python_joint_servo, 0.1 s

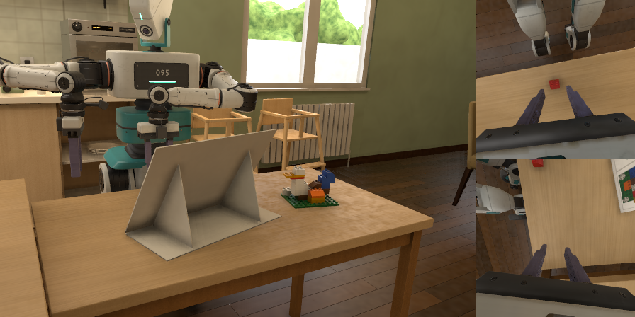R joints 97 78 -99 126 -89 88 -30, 350 -333 118, 0 0 -100, 97 -22 0, 46. L joints 79 1 -89 103 -100 94 -80, 316 -69 78, 0 1 -100, 3 100 1, 56. Torso joints 275. Base. Camera 1598 -479 482, -84 47 -26, 48 88 4
right.servo_j([1.699, 1.362, -1.721, 2.191, -1.562, 1.537, -0.519])
right.gripper.move(0.046)
left.servo_j([1.384, 0.020, -1.549, 1.794, -1.750, 1.635, -1.401])
left.gripper.move(0.056)
torso.move(0.275)
base.move(0.000, 0.000, 0.000)

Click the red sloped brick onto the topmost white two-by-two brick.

right.servo_j([1.699, 1.363, -1.721, 2.191, -1.562, 1.536, -0.520])
left.servo_j([1.355, 0.016, -1.581, 1.784, -1.786, 1.601, -1.407])
